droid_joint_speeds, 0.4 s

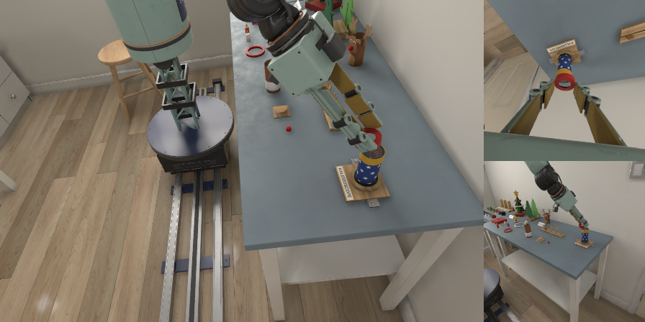R joints 63 57 93 -83 -23 53, 601 -847 163, 57 -27 -77, 45 89 2, 53. Torso joints 221. Base. Camera 390 -1289 628, -7 65 -75, 99 -4 -14

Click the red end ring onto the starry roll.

[0.00, 0.03, -0.07, -0.13, 0.00, 0.09, 0.75, 0.000, 0.000, 0.000, 0.000]
